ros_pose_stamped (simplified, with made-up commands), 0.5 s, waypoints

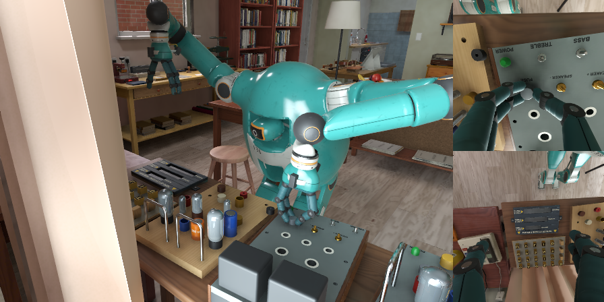R 363 -299 322, 0 0 -100, 0 100 0, 126, tips 0 -75 146, 12 74 147, -12 74 147. L 424 274 77, 0 -7 -100, 3 100 -7, 10, tips 0 14 145, 12 -13 146, -12 -13 147. Base. Camera 1058 603 520, -70 -61 -36, -66 75 1
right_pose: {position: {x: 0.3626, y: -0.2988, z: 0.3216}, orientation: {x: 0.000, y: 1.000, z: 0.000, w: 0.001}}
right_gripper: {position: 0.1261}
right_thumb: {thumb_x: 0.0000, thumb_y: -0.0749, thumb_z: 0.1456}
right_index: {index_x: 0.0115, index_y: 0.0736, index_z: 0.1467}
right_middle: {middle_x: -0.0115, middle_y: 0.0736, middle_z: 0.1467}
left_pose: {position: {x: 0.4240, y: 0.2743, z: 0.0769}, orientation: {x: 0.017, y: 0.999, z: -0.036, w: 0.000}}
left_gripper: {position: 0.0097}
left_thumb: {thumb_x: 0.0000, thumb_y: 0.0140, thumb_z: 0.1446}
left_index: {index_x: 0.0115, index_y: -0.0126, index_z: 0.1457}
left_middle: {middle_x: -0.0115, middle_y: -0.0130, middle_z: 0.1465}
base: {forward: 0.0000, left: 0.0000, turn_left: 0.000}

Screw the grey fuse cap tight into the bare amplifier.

right_pose: {position: {x: 0.3626, y: -0.2986, z: 0.3219}, orientation: {x: 0.000, y: 1.000, z: 0.000, w: 0.001}}
left_pose: {position: {x: 0.4256, y: 0.2741, z: 0.0758}, orientation: {x: 0.338, y: 0.941, z: -0.031, w: -0.013}}
left_gripper: {position: 0.0000}
left_thumb: {thumb_x: 0.0000, thumb_y: -0.0138, thumb_z: 0.1286}
left_index: {index_x: 0.0115, index_y: 0.0094, index_z: 0.1347}
left_middle: {middle_x: -0.0115, middle_y: 0.0120, middle_z: 0.1336}
